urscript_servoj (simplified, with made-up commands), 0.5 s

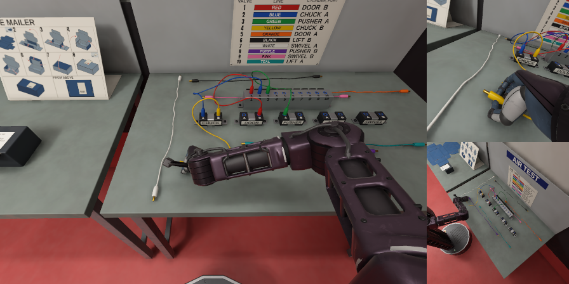R joints 75 17 -108 105 22 -66 129, 483 90 -3, 8 43 -90, 99 -17 1, 5, tips 15 25 90, 16 48 91, 6 36 62, -8 34 55, -18 33 49. Torso joints 677. Base. Head 0 50. Camera 128 -1 534, 64 0 -77, 0 -100 0
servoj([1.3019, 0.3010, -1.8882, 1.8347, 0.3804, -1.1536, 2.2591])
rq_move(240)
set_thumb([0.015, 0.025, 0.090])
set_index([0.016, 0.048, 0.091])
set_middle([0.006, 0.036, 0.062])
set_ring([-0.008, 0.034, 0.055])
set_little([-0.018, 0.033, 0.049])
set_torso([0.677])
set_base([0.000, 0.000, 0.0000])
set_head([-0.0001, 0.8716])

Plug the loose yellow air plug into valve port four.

servoj([1.3005, 0.2999, -1.8886, 1.8335, 0.3780, -1.1544, 2.2603])
rq_move(255)
set_thumb([0.015, 0.029, 0.088])
set_index([0.017, 0.043, 0.089])
set_middle([0.006, 0.036, 0.057])
set_ring([-0.008, 0.034, 0.051])
set_little([-0.017, 0.033, 0.045])
set_head([0.0020, 0.8728])
